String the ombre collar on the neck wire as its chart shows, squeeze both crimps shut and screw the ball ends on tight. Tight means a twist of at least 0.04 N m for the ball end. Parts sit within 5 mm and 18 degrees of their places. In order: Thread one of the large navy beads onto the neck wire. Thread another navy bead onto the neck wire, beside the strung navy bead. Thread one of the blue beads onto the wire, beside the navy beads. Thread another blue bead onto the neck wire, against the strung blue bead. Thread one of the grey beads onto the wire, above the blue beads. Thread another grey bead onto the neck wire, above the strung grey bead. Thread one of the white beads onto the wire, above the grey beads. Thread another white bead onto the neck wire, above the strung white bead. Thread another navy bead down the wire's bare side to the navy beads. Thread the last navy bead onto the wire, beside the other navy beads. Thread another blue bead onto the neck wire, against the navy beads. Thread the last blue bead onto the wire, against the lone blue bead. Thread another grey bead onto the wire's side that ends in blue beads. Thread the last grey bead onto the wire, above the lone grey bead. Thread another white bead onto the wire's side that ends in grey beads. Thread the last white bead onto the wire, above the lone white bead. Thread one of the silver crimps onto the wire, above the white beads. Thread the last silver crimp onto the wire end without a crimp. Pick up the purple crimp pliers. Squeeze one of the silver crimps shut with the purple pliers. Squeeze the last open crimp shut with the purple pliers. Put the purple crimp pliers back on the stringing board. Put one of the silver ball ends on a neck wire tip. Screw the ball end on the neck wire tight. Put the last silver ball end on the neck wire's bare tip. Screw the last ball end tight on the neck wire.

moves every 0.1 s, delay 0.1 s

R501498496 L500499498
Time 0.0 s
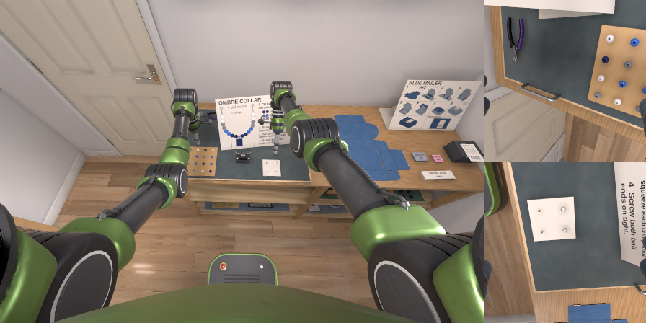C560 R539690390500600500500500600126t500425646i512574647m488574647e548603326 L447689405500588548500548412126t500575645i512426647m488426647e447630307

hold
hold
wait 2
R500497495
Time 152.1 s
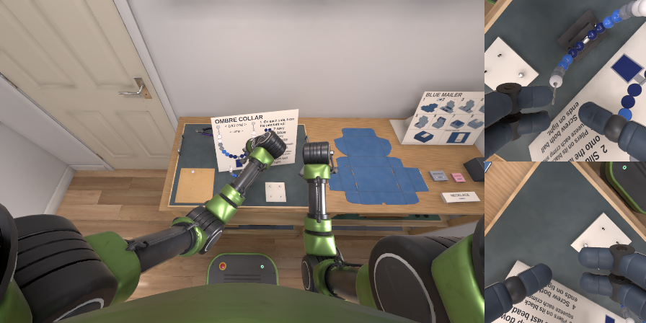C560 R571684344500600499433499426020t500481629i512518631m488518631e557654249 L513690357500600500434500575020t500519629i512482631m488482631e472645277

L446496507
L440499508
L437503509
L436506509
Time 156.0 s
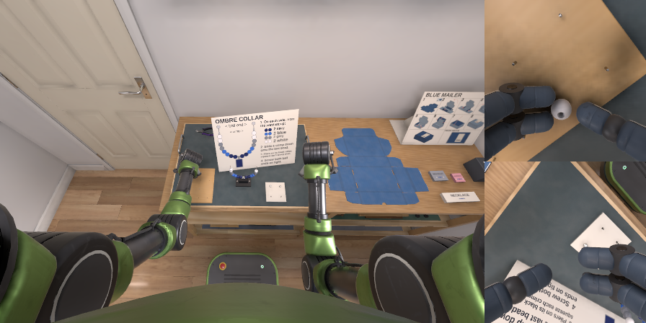C560 R571684344500600499433500426020t500481629i512518631m488518631e558654249 L435736369500600500433500575014t500517629i512485631m488485631e447649275

Lt500496501i500505500m500505500
Lt500496501i500501500m500505500
Lt500500499i500501499m500501499
Lt500498498i500502498m500501498
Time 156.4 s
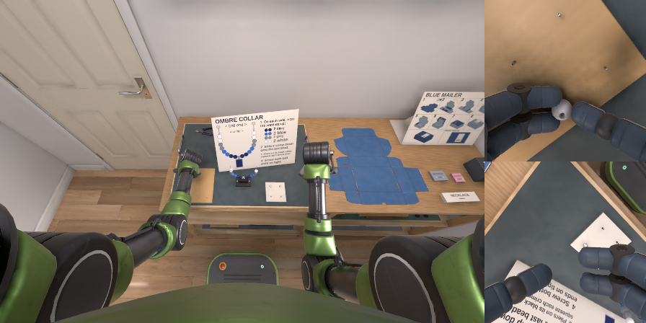C560 R571684344500600499433500426020t500481629i512518631m488518631e558654249 L435736370500600500434500575006t500513630i512489631m488490631e447649276

Lt500496497i500504497m500503497
Li500504498
hold
hold
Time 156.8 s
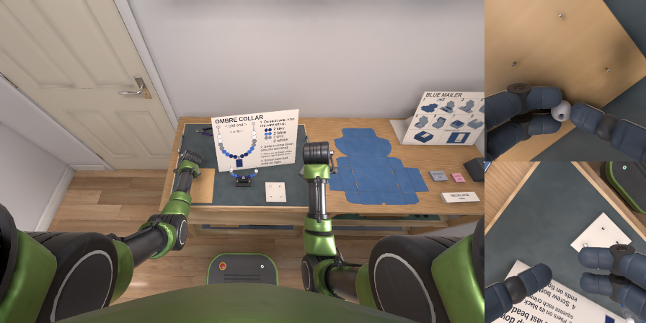C560 R571684344500600499433500426020t500481629i512518631m488518631e558654249 L435737369500600500434500575005t500512628i512489630m488490630e447649275

L500497499m500502499
L500492499
L500484499
L501477499
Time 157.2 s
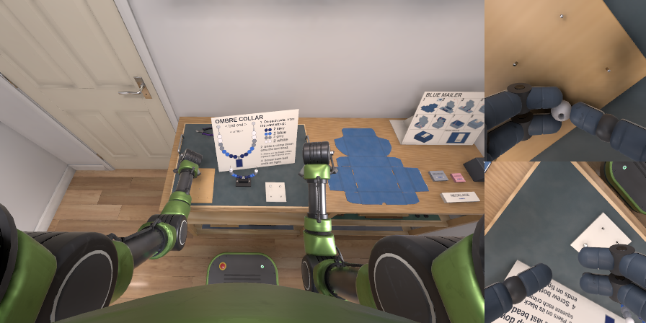C560 R571684344500600499433500426020t500481629i512518631m488518631e558654249 L435736369500600500433500575005t500512628i512489630m488490630e447649275

L505467498
L510459497
L518452496
L527451494
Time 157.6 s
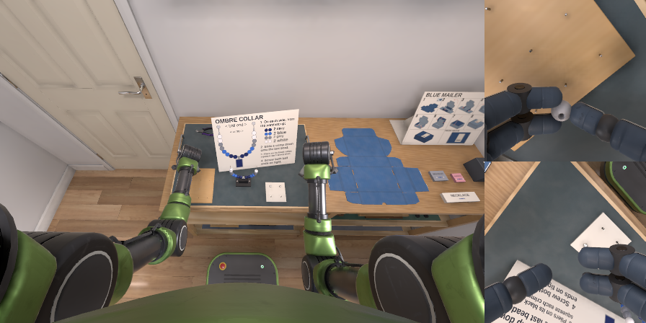C560 R571684344500600499433500426020t500481629i512518631m488518631e558654249 L437725369500600500434500575005t500512628i512489630m488490630e448650271

L535452494
L541455493
L545460492
L549464491
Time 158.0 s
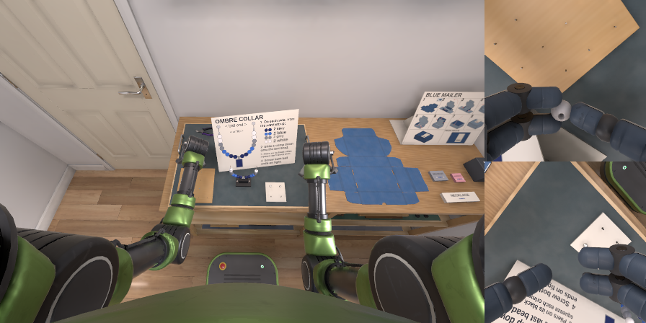C560 R571684344500600499433500426020t500481629i512518631m488518631e558654249 L448708367500600500434500575005t500512628i512489630m488490630e450651268

L552468491
L554472490
L555476490
L557480490
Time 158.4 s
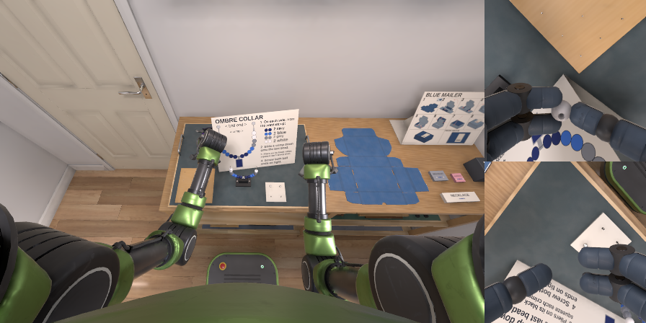C560 R571684344500600499433500426020t500481629i512518631m488518631e558654249 L466696364500600500433500575005t500512628i512489630m488490630e454651269

L558484490t500497499i500505498
L559488489
L560492489
L560496489
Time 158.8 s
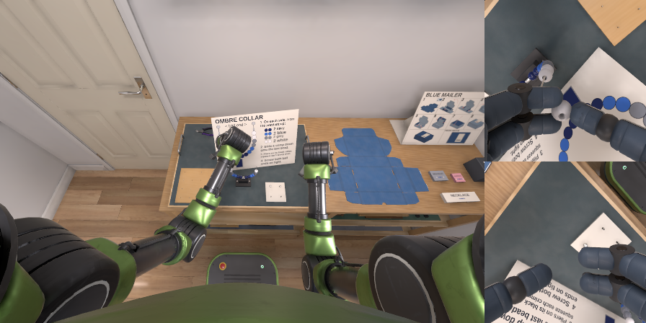C560 R571684344500600499433500426020t500481629i512518631m488518631e558654249 L488690361500600500434500575005t500512628i512490630m488490630e461649272

L558500489
L554502490
L546503491
L536504493
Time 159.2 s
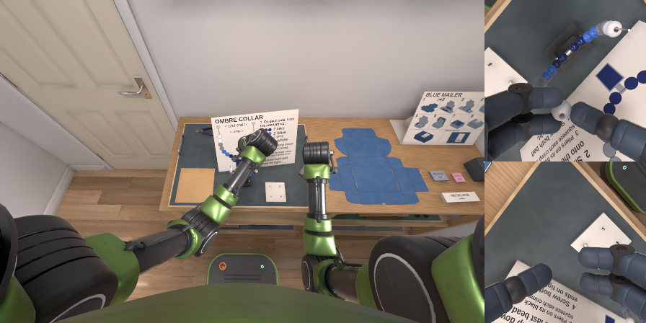C560 R571684344500600499433500426020t500481629i512518631m488518631e557654249 L509689358499600500433500575005t500512628i512490630m488490630e470646276

L521503495
hold
hold
hold
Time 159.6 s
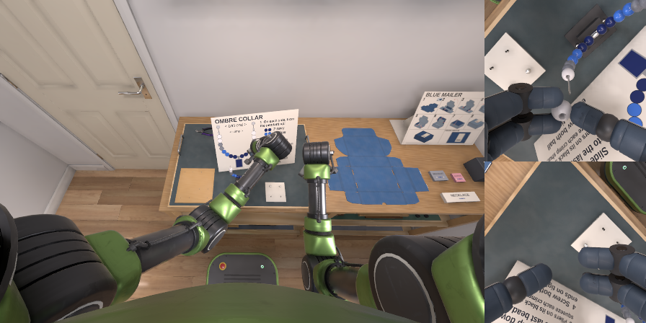C560 R571684344500600499433500426020t500481629i512518631m488518631e557654249 L519690356500600500434500575005t500512628i512490630m488490630e475644277

hold
L499499499
L499499499
hold
L498499499
hold
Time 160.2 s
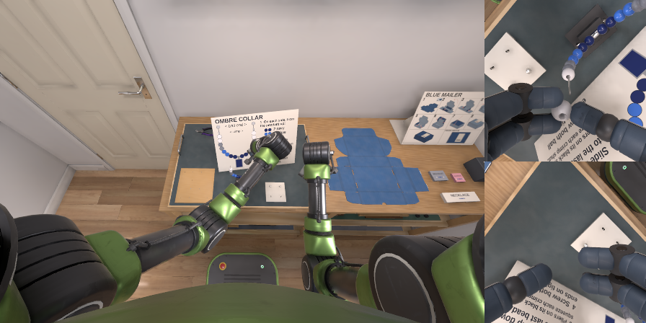C560 R571684344500600499433500426020t500481629i512518631m488518631e557654249 L519690356500600500434500575005t500512628i512490630m488490630e475644277

hold
hold
L496504500
L494508502
L494510501t500496498i500504497m500502500
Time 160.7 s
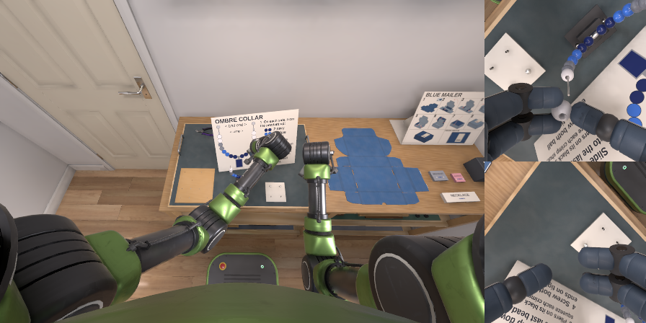C560 R571684344500600499433500426020t500481629i512518631m488518631e557654249 L518691356500600500434500575005t500512628i512490630m488490630e475644277

L497509501
L499508499
L499507499t500497499i500503499
L499506499t500499500i500501500m500501500
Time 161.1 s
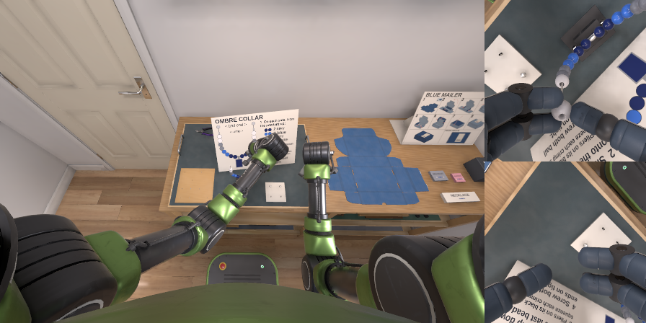C560 R571684344500600499433500426020t500481629i512518631m488518631e557654249 L517694357500600500433500575005t500512628i512490629m488490630e474644277

L499505499t500501500i500499500m500499500
Lt500502500i500498500m500498500
Lt500503500i500497500m500496500
Lt500504500i500496500m500495500
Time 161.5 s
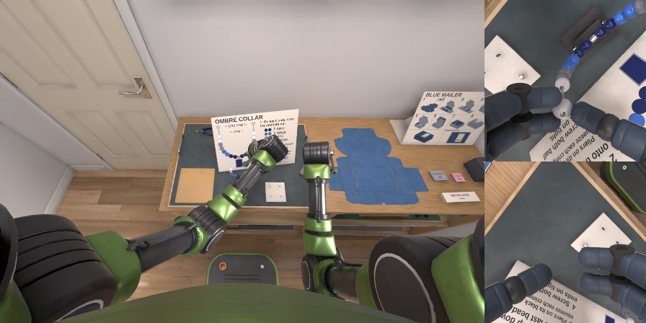C560 R571684344500600499433500426020t500481629i512518631m488518631e557654249 L517697357500600500434500575007t500513629i512488630m488489631e474644277

Lt500504500i500495500m500494500
Lt500503500i500496500
L500498499t500502501m500497500
L500493499
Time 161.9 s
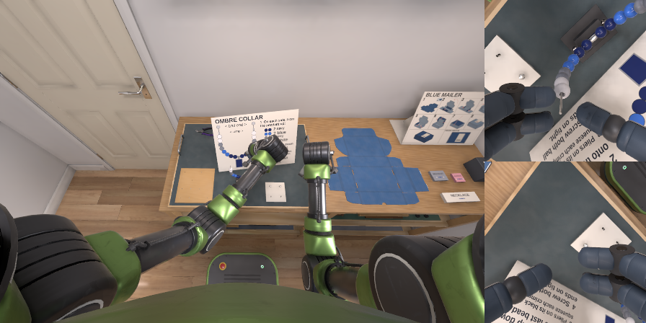C560 R571684344500600499433500426020t500481629i512518631m488518631e557654249 L517697357500600500434500575017t500518629i512484630m488483631e474644277

L500487499
L499480499t500501500i500499500
R498500499t500502500i500497500m500497500 L497478499
R492505497t500504498i500497499m500497499 L486481497
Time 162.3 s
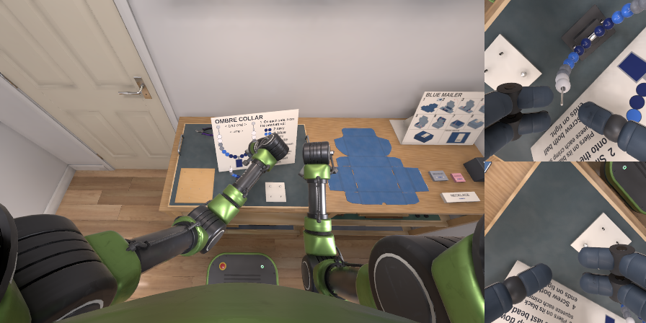C560 R571684344500600499433500426020t500481629i512518631m488518631e557654249 L517693357500600500434500575019t500519630i512482630m488482631e474644277

R483512495t500502500i500497500m500497500 L472486495
R473520492t500505497i500496498m500496498 L456490493
R466526490t500499501i500500501m500500501 L445490492
R461532489t500499501 L439490491
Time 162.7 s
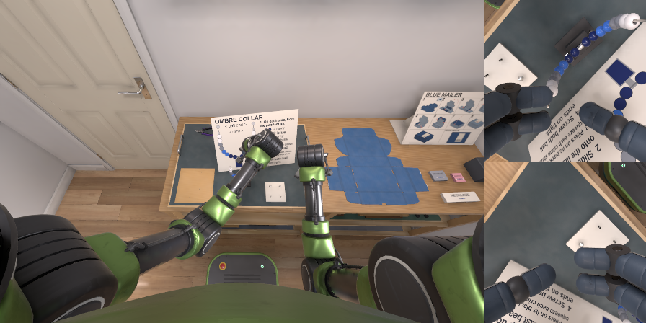C560 R566688343500600499433500426013t500485628i512515630m488515630e557654247 L508687356500600500434500575020t500519629i512482630m488482631e469647274

R459535489t500498502i500501501m500501501 L438490490
R459539489 L438492490
R461541490 L438492491
R464543491501500501500 L438493491
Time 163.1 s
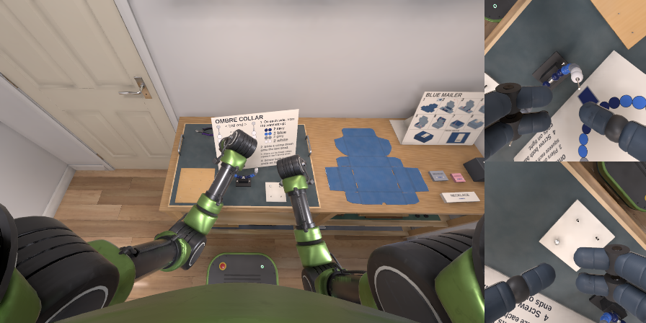C560 R552701339501600499433500426014t500484629i512515631m488515631e558654243 L487684353501600500434501575020t500519630i512482630m488482631e459651266

R467544491 L438493491
R473544492 L438494490
R479541494 L438494490
R487535496 L438494491
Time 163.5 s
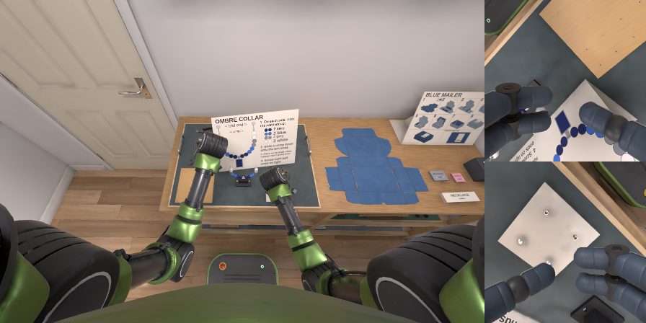C560 R540717336500600500433500426014t500483630i512515631m488515631e558654243 L464681349501600500434501575020t500519630i512482630m488482631e451653258

R493527497 L439494491
R498516498 L441494491
L446495491
L455496492
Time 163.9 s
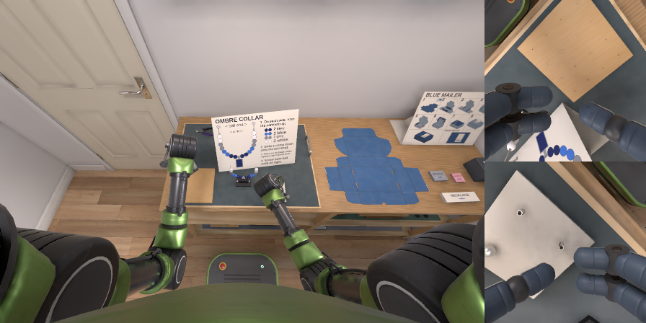C560 R536728335500600500433500426014t500483630i512515631m488515631e558654244 L442679346501600500434501575020t500519630i512482630m488482631e448654253

L465497494
L479498496
hold
L498499499
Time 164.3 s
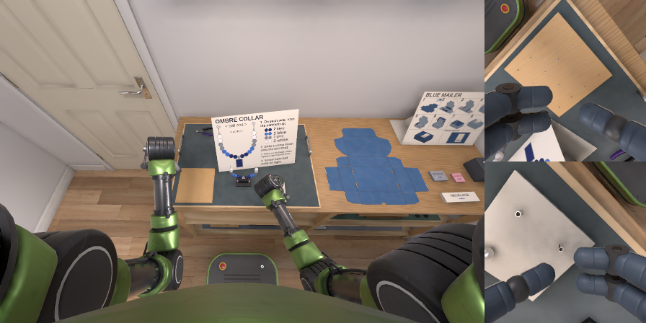C560 R536728335500600500433500426014t500483630i512515631m488515631e558654244 L428678344501600500434501575020t500519630i512482630m488482631e447654251

hold
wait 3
R500499500 L501500499
hold
R501500500
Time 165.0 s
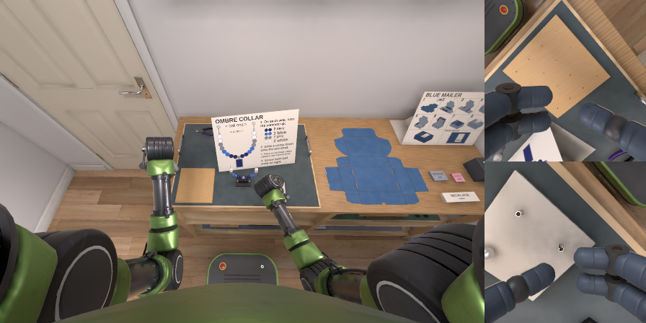C560 R536728336500600500433500426014t500483630i512515631m488515631e558654244 L428678344500600500434500575020t500519630i512482630m488482631e447654251

L501499499
hold
hold
R500506500
R500513500
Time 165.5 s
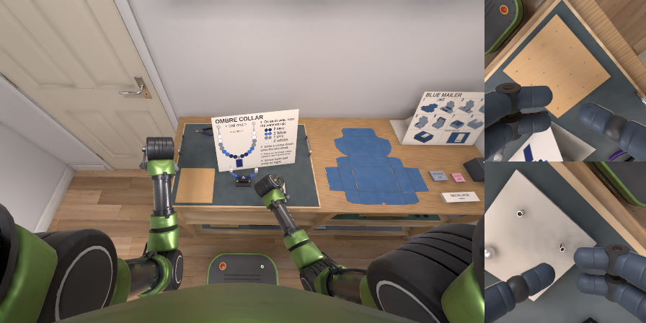C560 R537728336500600500433500426014t500483630i512515631m488515631e558654245 L428678344500600500434500575020t500519630i512482630m488482631e447654251

R500519500
R501520500
R501515500
R500509500
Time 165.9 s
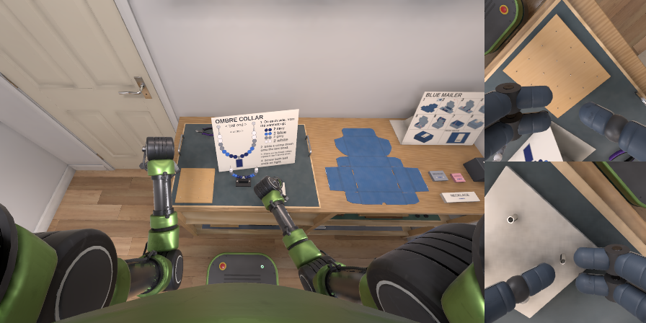C560 R537735336500600500433500426014t500483630i512515631m488515631e557654246 L428678344500600500434500575020t500519630i512482630m488482631e447654251

R500504500
hold
hold
Rt500503501i500496500m500496500
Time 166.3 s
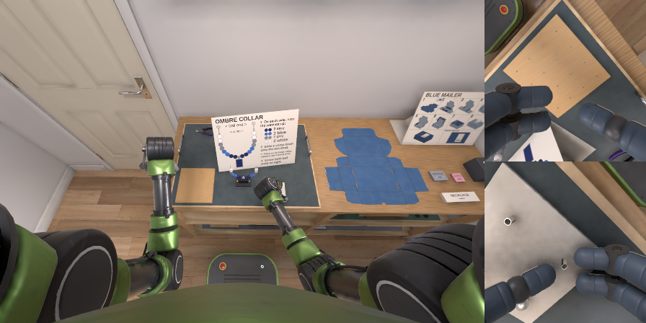C560 R537736337500600500433500426014t500484629i512515631m488515631e557654247 L428678344500600500434500575020t500519630i512482630m488482631e447654251

Rt500504501i500495500m500495500
Rt500504501i500495500m500495500
Rt500505500i500495500m500495500
Rt500505500i500495500m500495500
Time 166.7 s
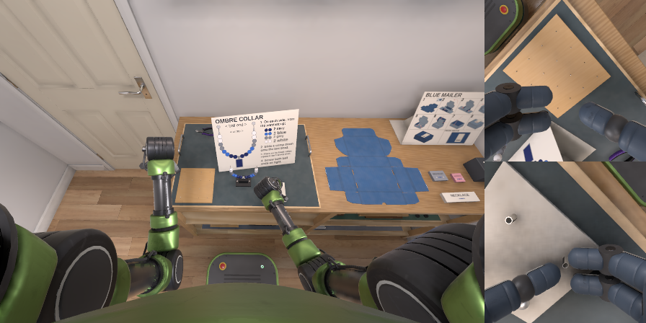C560 R537736337500600500433500426005t500488629i512510631m488510631e557654247 L428678344500600500434500575020t500519630i512482630m488482631e447654251

Rt500505501i500495500m500495500
R500501498t500502501i500498500m500498500
Rt500500499i500499498m500500499
Ri500498498
